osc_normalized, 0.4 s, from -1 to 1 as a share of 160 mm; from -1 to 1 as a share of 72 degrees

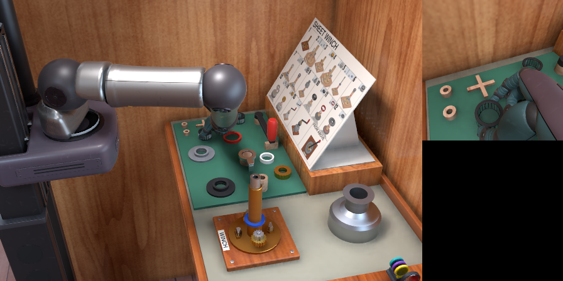R 418 310 30, -44 37 -82, 64 77 0, 22, tips 15 20 124, 14 72 125, 6 44 66, -10 40 59, -21 39 53. Base. Camera 206 -1041 954, 14 81 -57, 98 -19 -3

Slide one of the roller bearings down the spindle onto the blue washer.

[0.013, -0.096, 0.158, -0.001, 0.001, -0.014, 0.84, 0.000, 0.000, 0.000, 0.000, 0.000, 0.000, 0.000, 0.007, -0.009, 0.000, 0.000, 0.000, -0.001, 0.002, -0.007, 0.000, 0.000, 0.000]
